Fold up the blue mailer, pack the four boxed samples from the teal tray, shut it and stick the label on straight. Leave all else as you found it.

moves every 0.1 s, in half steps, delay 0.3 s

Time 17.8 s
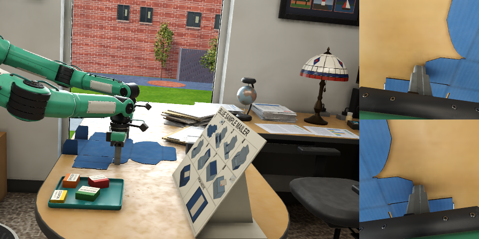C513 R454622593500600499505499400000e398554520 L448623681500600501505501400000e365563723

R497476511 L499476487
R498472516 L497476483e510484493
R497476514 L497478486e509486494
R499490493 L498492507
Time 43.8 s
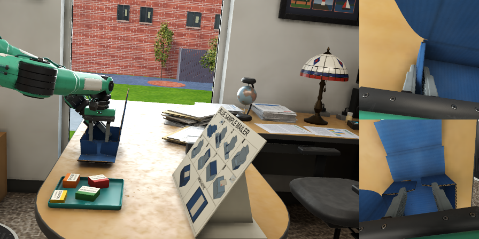C513 R432608612501600500401501490049e402540525 L433618664571570506508500400011e349568741

L501534501501502499506
L503532500
hold
hold
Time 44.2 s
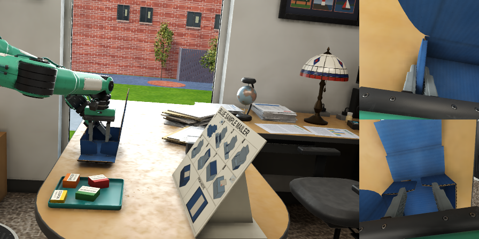C513 R432608612501600500401501490050e402540526 L433619664569572506508500400011e349568741

R499492496 L503532500500500494492
R499466487499494501500
R503454463499468499500 L503534500500502494504
R507460435497440494500 L503534500501502496504
R508476417499426493500
R510488412499420493500
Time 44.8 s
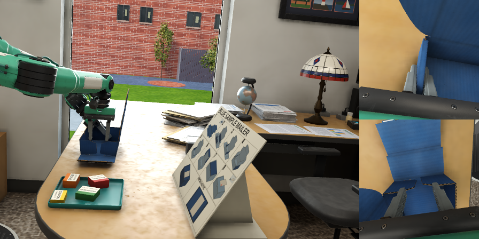C513 R432604611500600499401500486051e401537522 L433619665569572506509500400009e349568741

R508496414497418491500
R511500417497418491500
R510516421496420493500
R510532427496420493500
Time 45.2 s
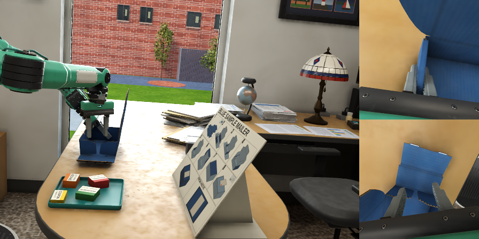C513 R434599594506600500423505437051e395534506 L433619664569573506508500400009e349568741

R507544435497422494500e464506448
R507546444497428494500 Le497514494
R506540455497442494500
R505530468499458496500
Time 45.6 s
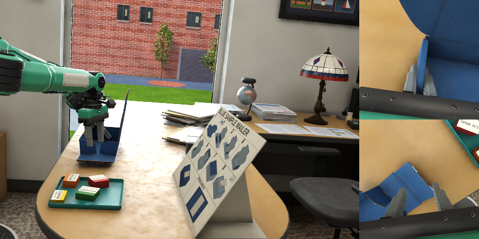C513 R436603577511599503471506405051e387535493 L433619664568573506508500400009e349568741

R503518483499476499500
hold
hold
hold
